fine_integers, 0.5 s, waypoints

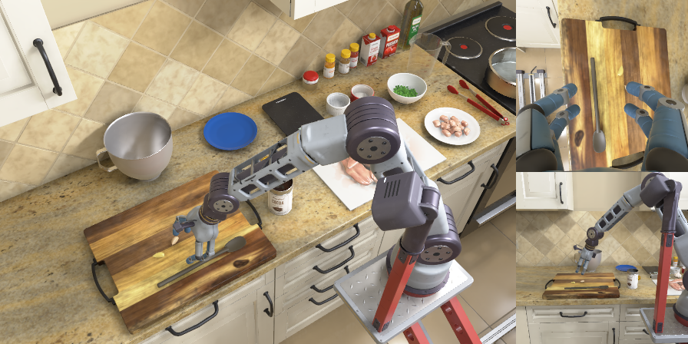R 599 534 173, 24 38 -89, 97 -6 24, 70, tips 18 -43 145, 18 43 145, -18 43 146, -18 -43 145. Base. Camera -145 748 1339, 56 -33 -76, -52 -85 -2
59929,53365,17344,-21042,-20879,-6860,7011,1829,-4309,14504,1842,4302,14546,-1842,4263,14560,-1842,-4318,14533,0,0,0

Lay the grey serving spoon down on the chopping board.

done
